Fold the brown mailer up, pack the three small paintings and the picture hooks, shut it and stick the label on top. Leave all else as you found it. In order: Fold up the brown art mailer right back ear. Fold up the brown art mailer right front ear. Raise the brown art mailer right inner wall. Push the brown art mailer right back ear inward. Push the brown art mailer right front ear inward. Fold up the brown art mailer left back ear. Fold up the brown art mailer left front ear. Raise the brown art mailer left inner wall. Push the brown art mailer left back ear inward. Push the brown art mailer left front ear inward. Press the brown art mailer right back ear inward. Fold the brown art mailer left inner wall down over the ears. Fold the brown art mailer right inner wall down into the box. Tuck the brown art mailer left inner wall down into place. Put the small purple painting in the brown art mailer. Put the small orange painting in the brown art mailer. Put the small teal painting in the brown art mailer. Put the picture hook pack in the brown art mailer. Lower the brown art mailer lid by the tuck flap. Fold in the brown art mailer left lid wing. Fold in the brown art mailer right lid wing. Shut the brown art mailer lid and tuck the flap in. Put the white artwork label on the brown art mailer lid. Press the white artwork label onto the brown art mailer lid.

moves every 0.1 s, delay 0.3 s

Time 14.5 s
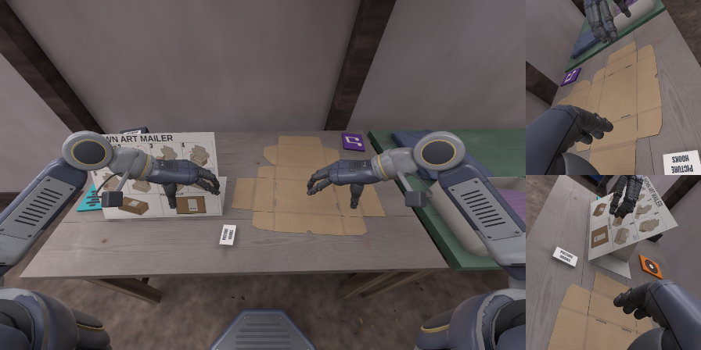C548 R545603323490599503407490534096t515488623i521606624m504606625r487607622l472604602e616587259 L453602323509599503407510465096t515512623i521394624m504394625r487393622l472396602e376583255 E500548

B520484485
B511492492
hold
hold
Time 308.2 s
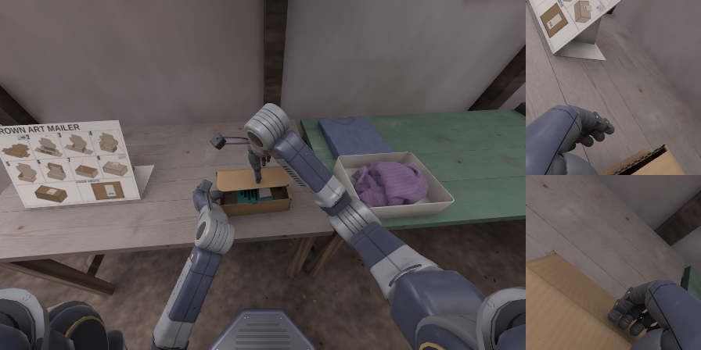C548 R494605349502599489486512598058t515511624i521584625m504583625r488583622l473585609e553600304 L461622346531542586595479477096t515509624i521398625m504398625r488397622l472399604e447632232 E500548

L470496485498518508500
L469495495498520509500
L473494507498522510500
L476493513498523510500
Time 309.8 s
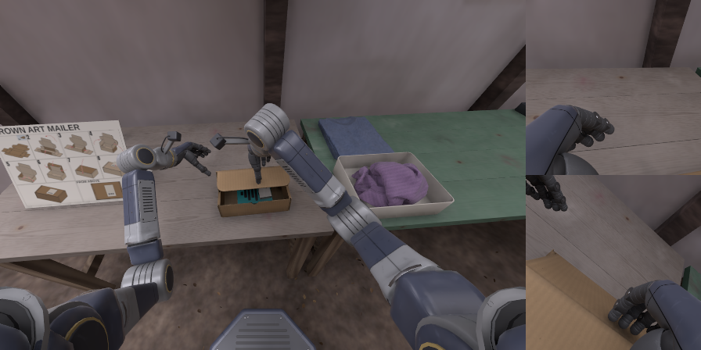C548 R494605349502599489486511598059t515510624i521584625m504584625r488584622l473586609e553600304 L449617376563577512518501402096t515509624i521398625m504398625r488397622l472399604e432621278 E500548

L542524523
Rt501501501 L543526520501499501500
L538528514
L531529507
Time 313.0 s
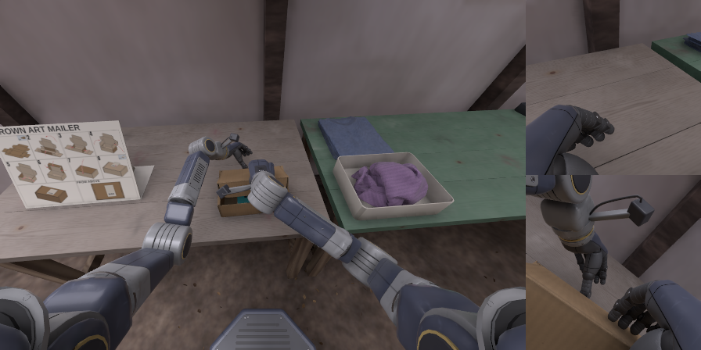C548 R493622353496594534489466593061t515508624i521584625m504583626r488584622l473586609e563618286 L483639397558582499498500400095t515507624i521398625m504398625r488397622l472399604e442611295 E500548

R501504494500500500500t500504501i500498500m500498499 Lt500500499
R500502496491500499500i500497500 Lt500499500
R500500495488500499500i500496500m499496500 Lt501497500
R501500493489500499500i500495500 Lt500499501
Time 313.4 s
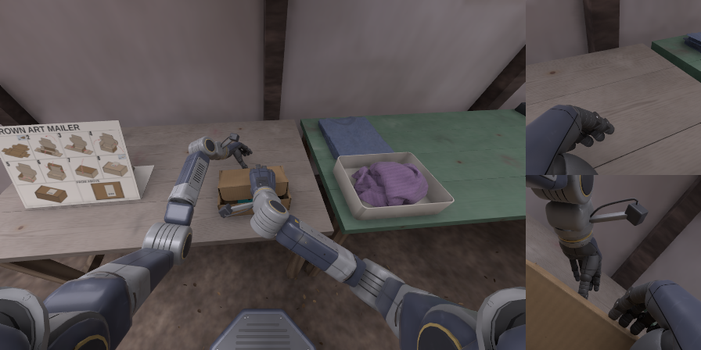C548 R493624350495588547489453588060t516511624i521586625m504586625r488584622l473586609e565624275 L483639397558582499498500400095t515508624i521398625m504398625r488397622l472399604e442611295 E500548

R501500492489500499500t500506500i500494500m500494499 Lt500501500
R501501492487500498500m500493499 Lt499503500
R501504492487500498500i500494500
R501507492489500499500t499504500m500493500
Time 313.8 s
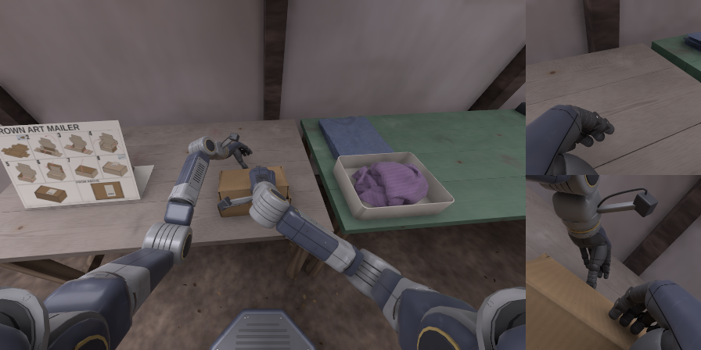C548 R494624348496595532489468594062t516510625i521586625m504587625r488584622l473586609e564621280 L483639396558582499498500400093t516506624i521398625m504398625r488397622l472399604e442611294 E500548

R501511492491500499500t499503500
R501513493492500499500
R501514494495500499500t499500500m501495500
R501514495497501500500t500497500
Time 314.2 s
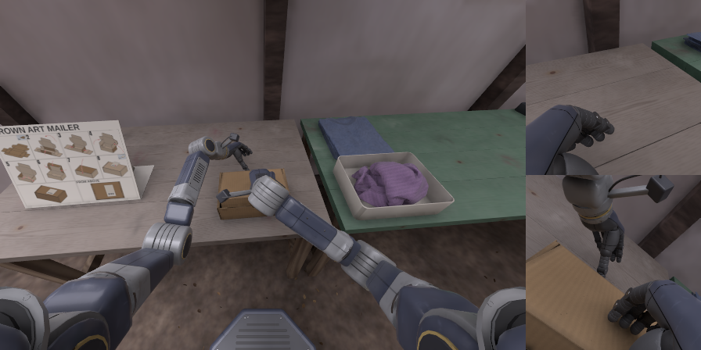C548 R494626345498599516488484598055t515513625i521582625m504584625r488584622l473586609e562619284 L483639396558582499498500400096t515509624i521398625m504398625r488397622l472399604e442611294 E500548

R500510497498501500500t500496500i500500501m501498500
R500506498499500500500
R500504499i500501501m500501501 L500500501
R500502499i500501500m499503501 L500500504
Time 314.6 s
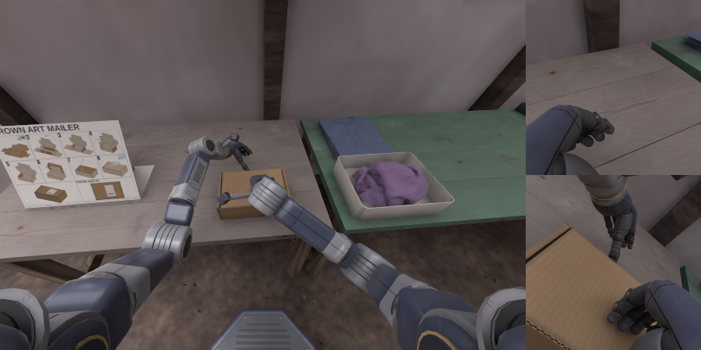C548 R494631343499600510489490599052t515513625i521580625m504580625r488584622l473586609e561620283 L483639396558582499498500400096t515509624i521398625m504398625r488397622l472399604e442611294 E500548

R500498500i501501500m499504501 L499499507
R500495500i501502499m499504500 L499499508
R500494500m500504500e501495506
Ri500501500m500501500e502496504 L500499500
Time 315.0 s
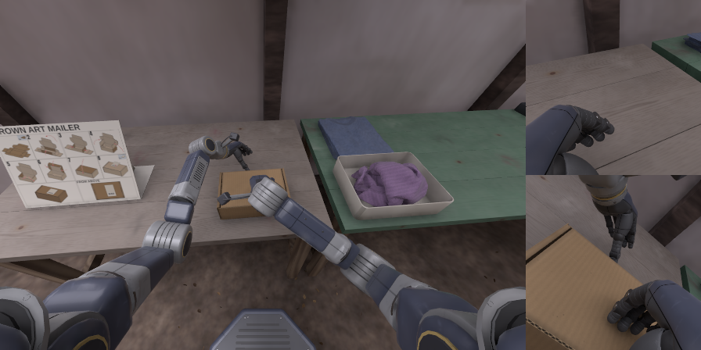C548 R494631343499600510489490599056t515510625i521582626m504580625r488584622l473586609e561620283 L483639398558582499498500400096t515509624i521398625m504398625r488397622l472399604e442610296 E500548

hold
hold
R500495499 L500496499t500494500i500505500m500505500r500504500l500504502
R501489499 L500491499t500486500i500513500m500513500r500512500l500510505
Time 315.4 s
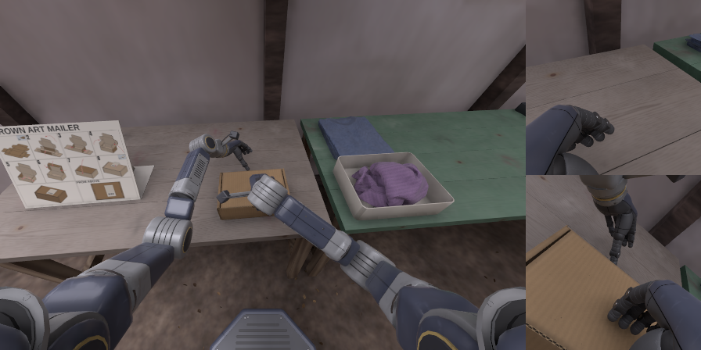C548 R494630342499600509489491599059t515510625i522583625m504584626r488584622l473586609e561619284 L483639399558582499498500400096t515509624i521398625m504398625r488397622l472399604e442608297 E500548

R501481499 L497482498t500487500i500512500r500512500l500510504
R503475498501499500500 L493474496t500488500i500512500m500512500r500512500l500511503
R511471494503497501500 L487466492503501500500t500487500i500512500m500512500r500512500l500512501
R521470490506494502500 L482462485506502501500t500486500i500512500m500512500r500512500l500513500
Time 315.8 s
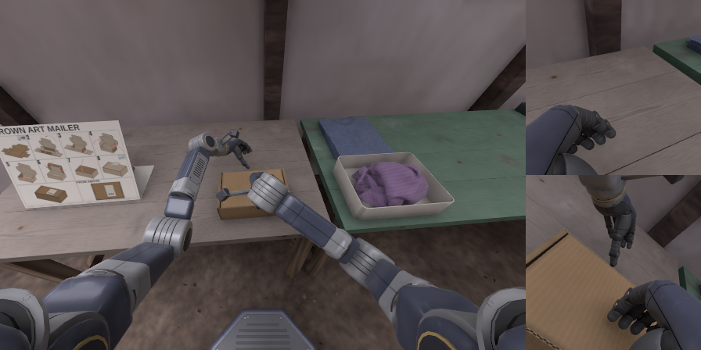C548 R494627342499600509489491599058t515510625i521583626m504584626r488584622l473586609e561618285 L482637399558582499498500400078t515499624i521407625m504406625r488405622l472406607e442608297 E500548

R535471485509491503500e528509479 L479463473511503502500t500488500i500512500m499512500r500512500l500511500
R545472480511488505500e534516462 L479466463517505502500t500490500i500511500m499512500r500512500l500505500
R551473478513487505500e530521447 L479470456521506502500t500499500i500502500m500501500r500506500l500503500
R552474478513487505500 L478472452523507502500t501488498i500506499m500503499r500505500l500503500
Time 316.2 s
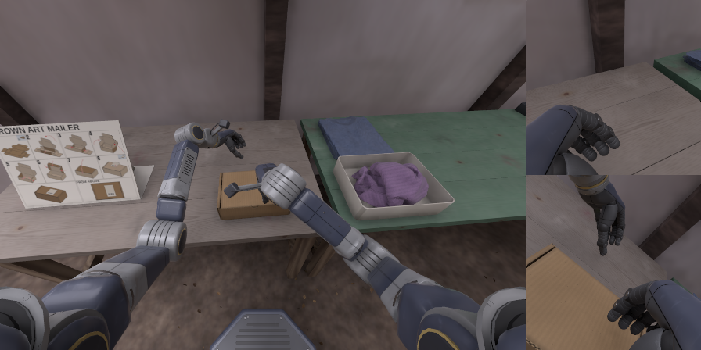C548 R501615340496599515482484597058t515510625i521583626m504584626r488584622l473586609e564617287 L476622395557582503496507400048t515484624i521421625m504421625r488420622l472422609e439609295 E500548

R552474478513487505500 L478474451523507503500t500497500i500502500m500502500
R552474479514486505500 L478475452524507503500t500491498i500507499m500505499
R550475480513487505500 L478475452524508502500t499503501i500500501m500501501
R546477482512488504500 L478475452524508502500t500494499i500503499m500501500
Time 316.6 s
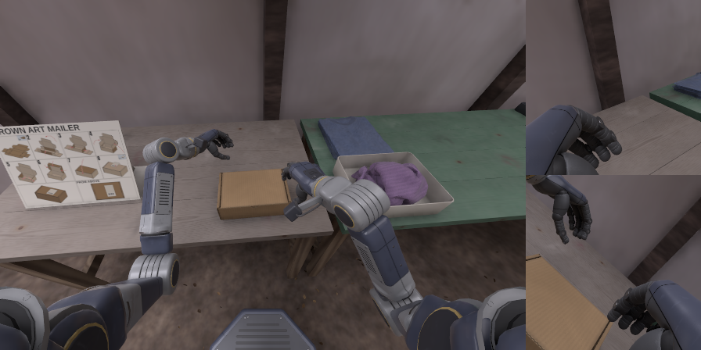C548 R522603332484593532466465587058t515510625i521583626m504584626r488584622l473586609e575625266 L466609377555580525487537408032t516475624i521429625m504427625r488429622l472427609e435621280 E500548

R536483486509491503500 L477475453524507503500t500504501i500498500
R524489491506494502500 L478475453524507503500i500499500m500501500
R512495495 L478476455523507502500
R504499498500499500500 L480478459521507502500
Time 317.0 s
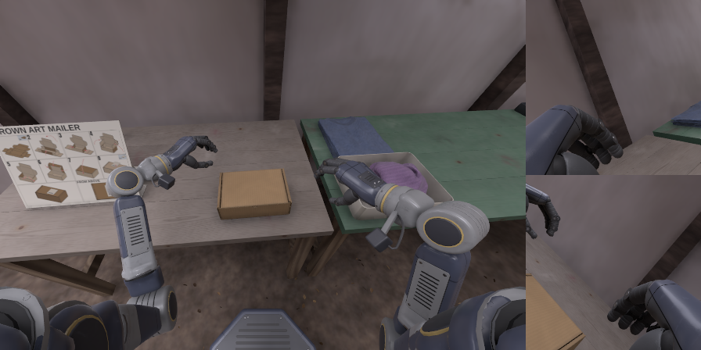C548 R542592324470584545455446571058t515510625i521583626m504584626r488584622l473586609e573630247 L457597358555569547476566429025t515471624i521433625m504430625r488430622l472428609e437629262 E500548

L484484468516506502500
L489489479511504501500
L495494490
L499498497502501500500
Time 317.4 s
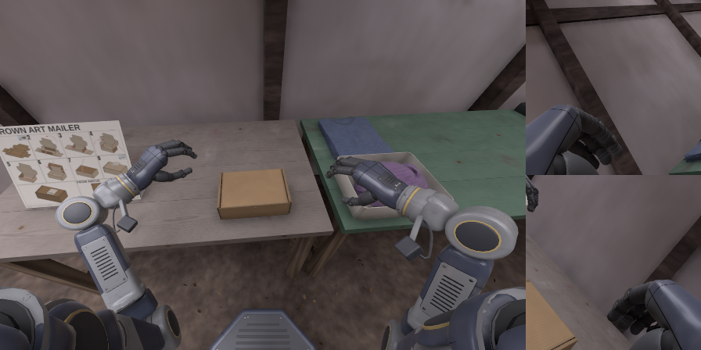C548 R546590323467582547453443567058t515510625i521583626m504584626r488584622l473586609e574629246 L448587340557554562468584456030t515475624i521431625m504431625r488430622l472428609e440632252 E500548

L500500499
hold
hold
B501502500
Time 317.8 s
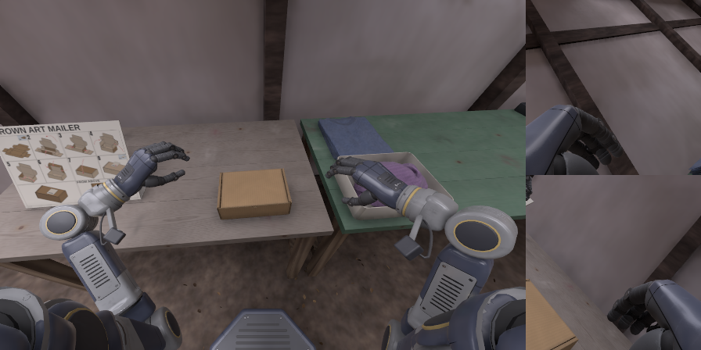C548 R546590323467582547453443567058t515510625i521583626m504584626r488584622l473586609e574629246 L446585336558550564466587463030t515476624i521431625m504431625r488430622l472428609e441632251 E500548

B502508500
B504515501
B505522502
B507527503
B508533503
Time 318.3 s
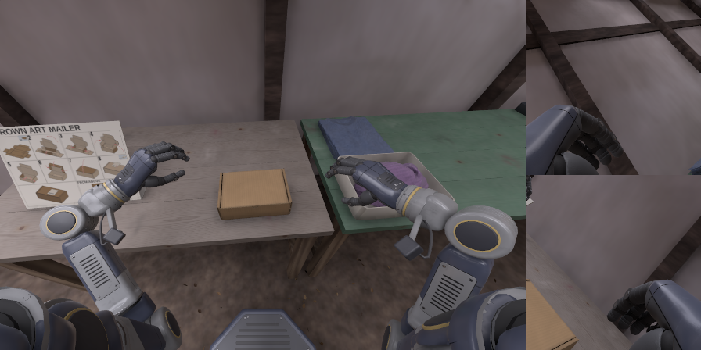C548 R546590323467582547453443567058t515510625i521583626m504584626r488584622l473586609e573629246 L446585336558550564466587463030t515476624i521431625m504431625r488430622l472428609e440632251 E500548

B510538503
B511543503
B513548503
B514553504
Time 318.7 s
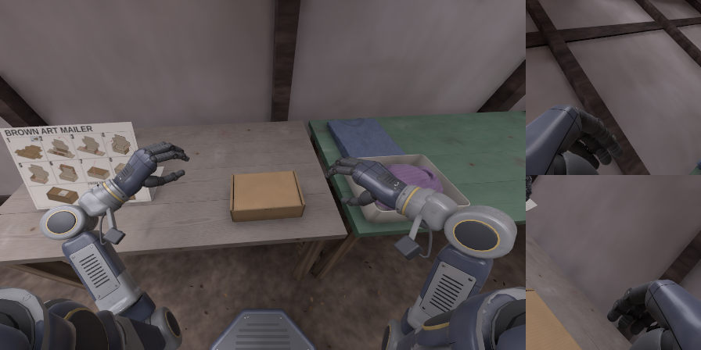C548 R546590323467582547453443567058t515510625i521583626m504584626r488584622l473586609e573629246 L446585336558550564466587463030t515476624i521431625m504431625r488430622l472428609e440632251 E500548

B514556505
B515560505
B516563505
R499499499 B517566505
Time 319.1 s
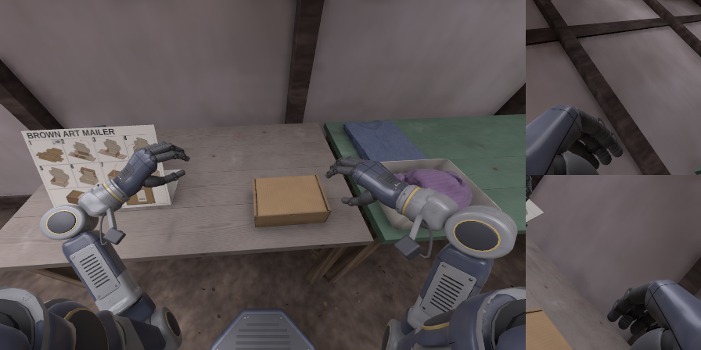C548 R546590323467582547453443567058t515510625i521583626m504584626r488584622l473586609e573629246 L446585336558550564466587463030t515476624i521431625m504431625r488430622l472428609e440632251 E500548

B517567505
B518569505
B518570506
B518571506
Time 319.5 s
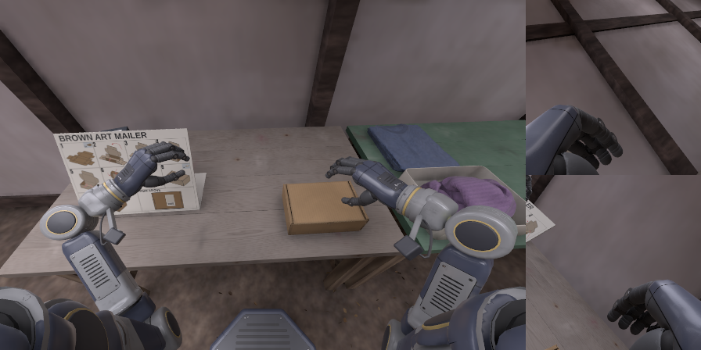C548 R546590323467582547453443567058t515510625i521583626m504584626r488584622l473586609e574629246 L446585336558550564466587463030t515476624i521431625m504431625r488430622l472428609e440632251 E500548

B518570506
B518570505
B517568505
B517567505
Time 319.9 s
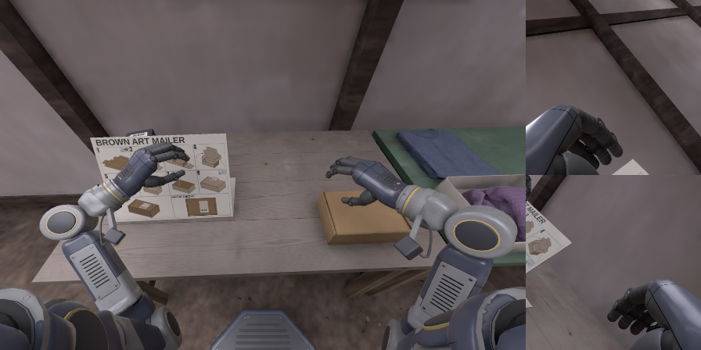C548 R546590323467582547453443567058t515510625i521583626m504584626r488584622l473586609e574629246 L446585336558550564466587463030t515476624i521431625m504431625r488430622l472428609e440632251 E500548

B516564505
B516562505
B515558505
B514555505
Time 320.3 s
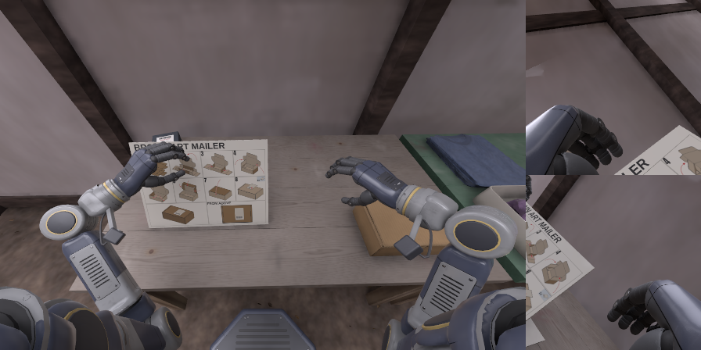C548 R546590323467582547453443567058t515510625i521583626m504584626r488584622l473586609e574629246 L446585336558550564466587463030t515476624i521431625m504431625r488430622l472428609e441632251 E500548

B513551504
B512546503
B511541503
B509535503
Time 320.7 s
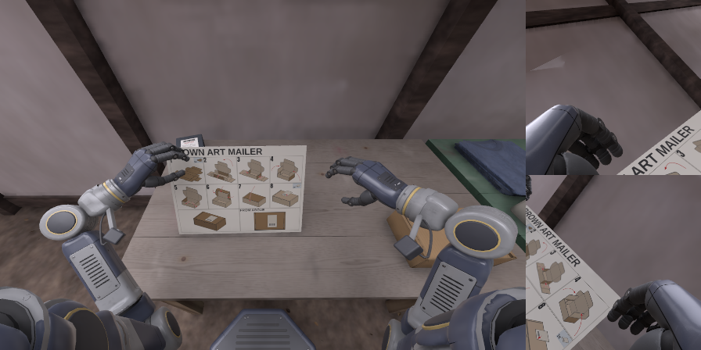C548 R546590323468582547453443567058t515510625i521583626m504584626r488584622l473586609e574629245 L446585336558550564466587463030t515476624i521431625m504431625r488430622l472428609e441632251 E500548

B508530502
B506524502
B505519502
B503512501
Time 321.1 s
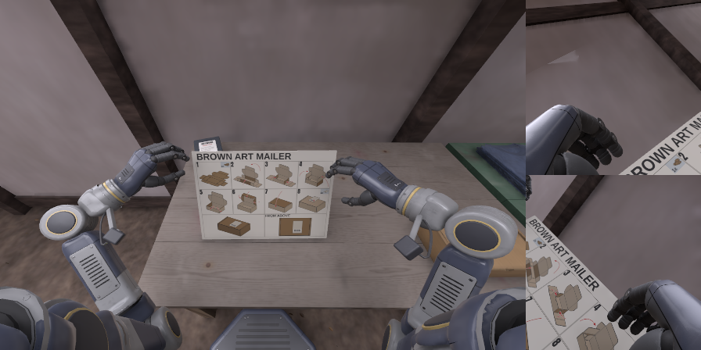C548 R546590323468582547453443567058t515510625i521583626m504584626r488584622l473586609e575629245 L446585336558550564466587463030t515476624i521431625m504431625r488430622l472428609e441632251 E500548

B502506500
hold
hold
hold
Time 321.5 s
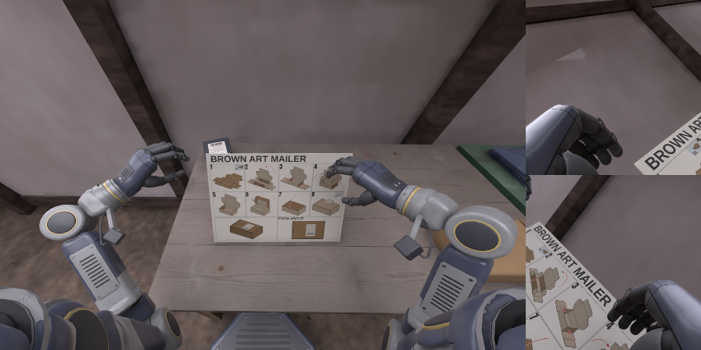C548 R546590323468582547453443567058t515510625i521583626m504584626r488584622l473586609e575629246 L446585336558550564466587463030t515476624i521431625m504431625r488430622l472428609e441632251 E500548

hold
hold
L499505506
L499512514
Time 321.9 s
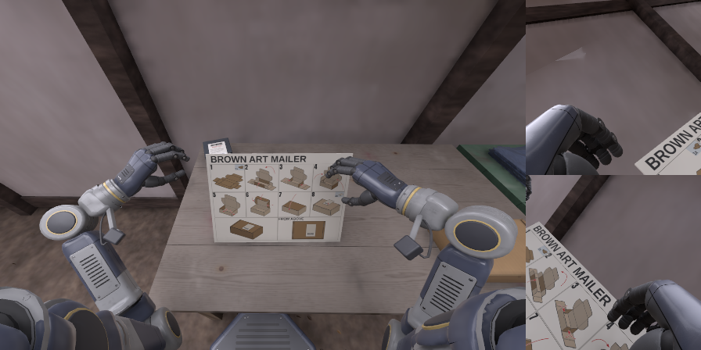C548 R546590323467582547453443567058t515510625i521583626m504584626r488584622l473586609e574629246 L446585336558550564466587463030t515476624i521431625m504431625r488430622l472428609e440632251 E500548

L498521524
L496528533
L495533539
L495535542500500500500
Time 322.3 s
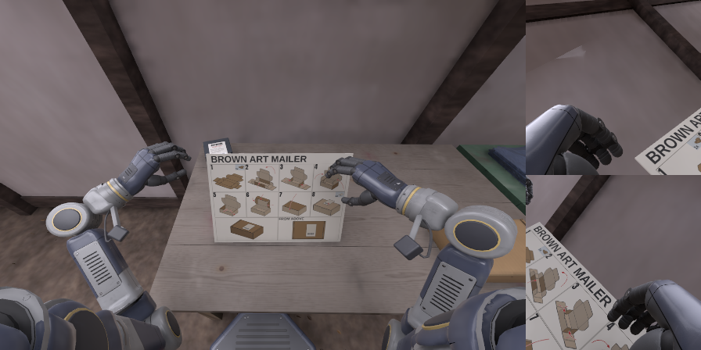C548 R546590323467582547453443567058t515510625i521583626m504584626r488584622l473586609e574629246 L446588339558550564466587463030t515476624i521431625m504431625r488430622l472428609e440632251 E500548

L495536542
L495536542500500500500
L496535541
L497535540
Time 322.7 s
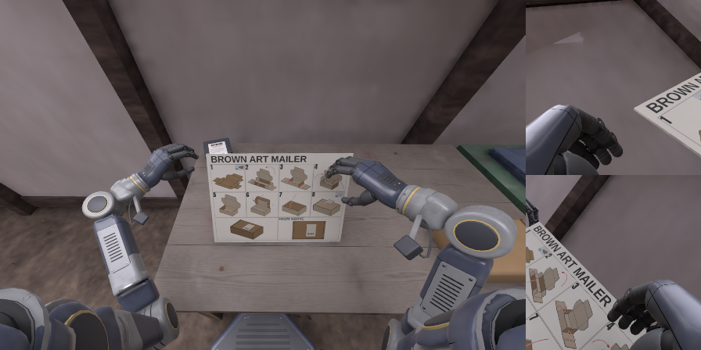C548 R546590323467582547453443567058t515510625i521583626m504584626r488584622l473586609e574629246 L444601356559550564466587464030t515476624i521431625m504431625r488430622l472428609e438631257 E500548

L500532534
L503528527
L505520517
L505512508
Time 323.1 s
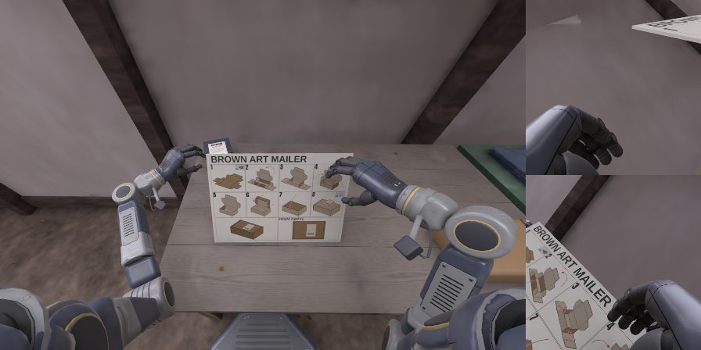C548 R546590323467582547453443567058t515510625i521583626m504584626r488584622l473586609e574629246 L442617374559550563466587464030t515476624i521431625m504431625r488430622l472428609e434627268 E500548

L503505502
hold
hold
hold
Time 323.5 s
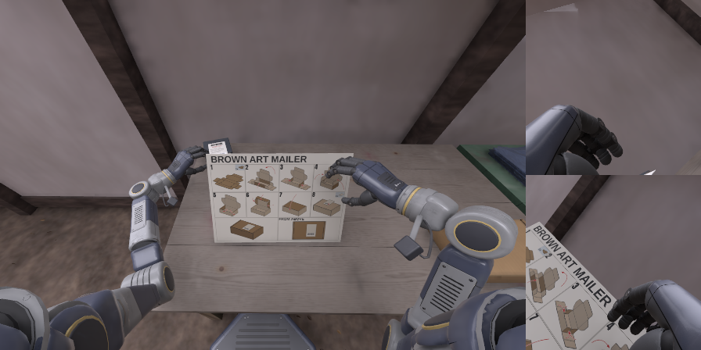C548 R546590323467582547453443567058t515510625i521583626m504584626r488584622l473586609e574629245 L444627383559550563466587464030t515476624i521431625m504431625r488430622l472428609e433624274 E500548

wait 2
L503502502
L507506506
L511510511500499500500
L514512514500498500500
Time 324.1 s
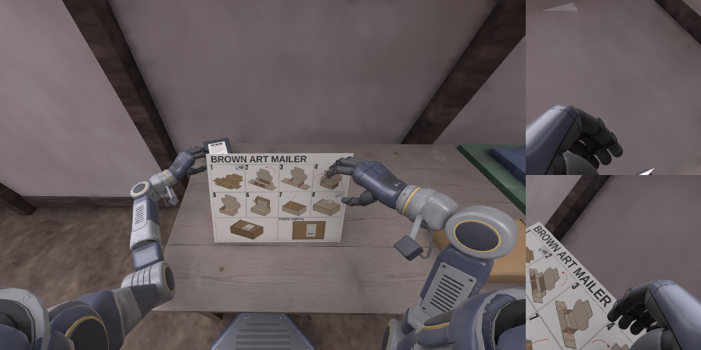C548 R546590323467582547453443567058t515510625i521583626m504584626r488584622l473586609e574629245 L444627383559550564466587463030t515476624i521431625m504431625r488430622l472428609e433624274 E500548

L513512516500498500500
L509509516
L503505515500499500500
L499501513
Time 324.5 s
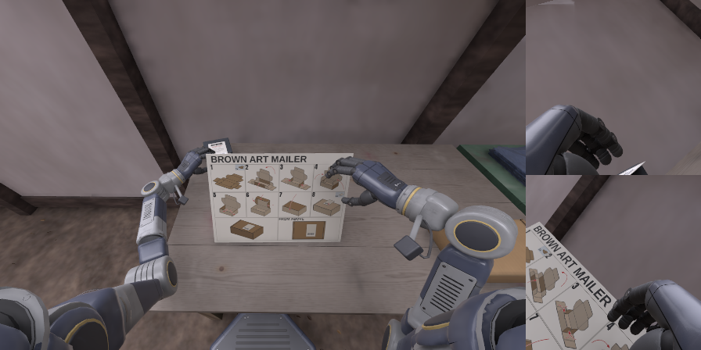C548 R546590323467582547453443567058t515510625i521583626m504584626r488584622l473586609e574629245 L449632389558550564467587463030t515476624i521431625m504431625r488430622l472428609e434623277 E500548

L497499510
L498499506
L499499502
L499499500
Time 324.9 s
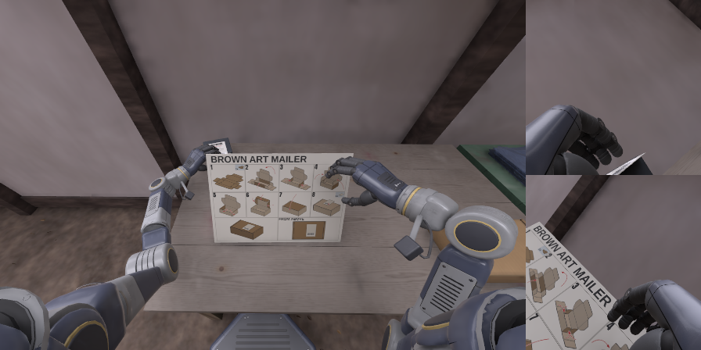C548 R546590323467582547453443567058t515510625i521583626m504584626r488584622l473586609e574629245 L450634396557550565467587462030t515476624i521431625m504431625r488430622l472428609e434619283 E500548

hold
hold
hold
hold
Lt500496500i500505500m500505500r500505500l501505500
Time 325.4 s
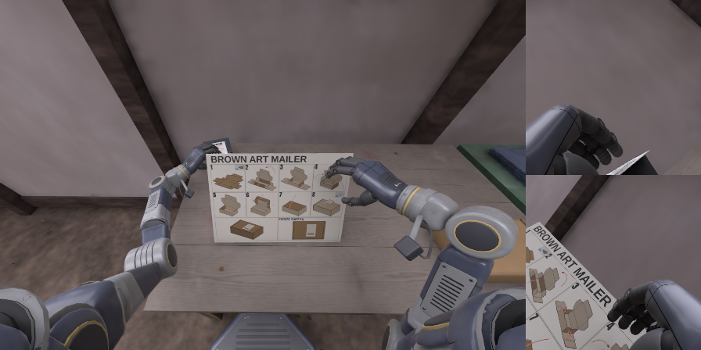C548 R546590323467582547453443567058t515510625i521583626m504584626r488584622l473586609e574629245 L450634397557550565467587462030t515476624i521431625m504431625r488430622l472428609e433617286 E500548

hold
Lt500496500i500505500m500505500r500505500l500505500
Lt500496500i500505500m500505500r500505500l500505500
Li500505500m500505500r500505500l500505500
Lt500497500i500505500m500505500r500505500l500505500
Lt500496500i500505500m500505500r500505500l500505500
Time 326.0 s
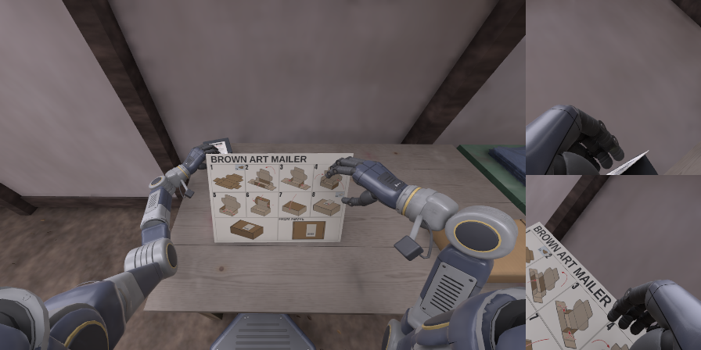C548 R546590323467582547453443567058t515510625i521583626m504584626r488584622l473586609e574629245 L450634397557550565467587462021t515472624i521436625m504436625r488435622l472433609e433617286 E500548

Li500505500m500505500r500505500l500505500
Lt500496500i500505500m500505500r500506500l500505500
Lt499496500i500505500m500505500r500506500l500505500
Lt499496500i500505500m500505500r500505500l500505500
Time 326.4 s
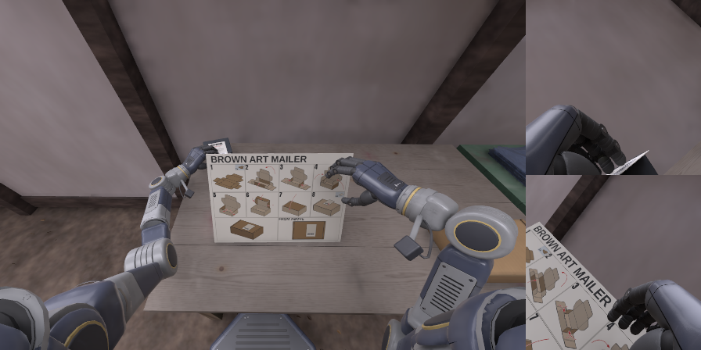C548 R546590323467582547453443567058t515510625i521583626m504584626r488584622l473586609e574629245 L450634397557550565467587462011t515468624i521442626m504442625r488441622l472439609e433617286 E500548

Lt500496500m500501500l500504500
Lt500498499i500502499m500501499l500506500
Lt501493497i499504498m500502498r500503499
Lt501488496i499507497m501504498r500504498
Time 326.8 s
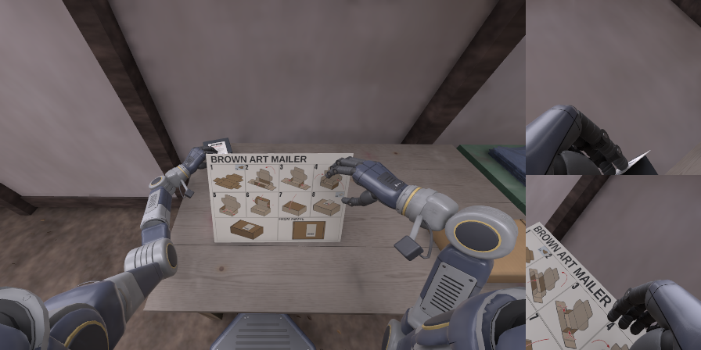C548 R546590323467582547453443567058t515510625i521583626m504584626r488584622l473586609e574629245 L449634397557550565467587463002t515464624i521447626m504447626r488447622l472445609e433617286 E500548

Lt502487495i499508496m501504498
Lt501488496
Li499509496m500504498
Lt501490497
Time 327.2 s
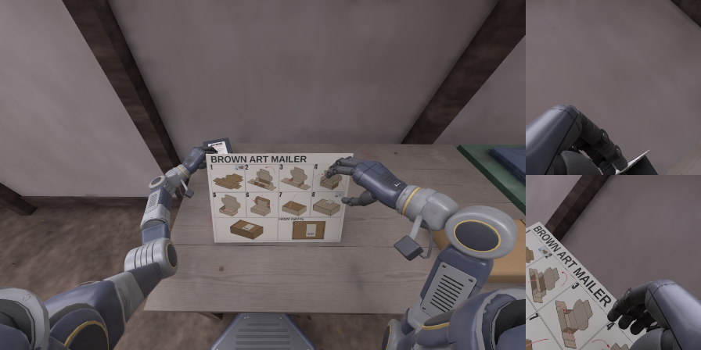C548 R546590323467582547453443567058t515510625i521583626m504584626r488584622l473586609e574629245 L449634397557550565467587463000t515462623i521447626m504447625r487448622l472450609e433617286 E500548

hold
Li500509497
L500500498
L501499496
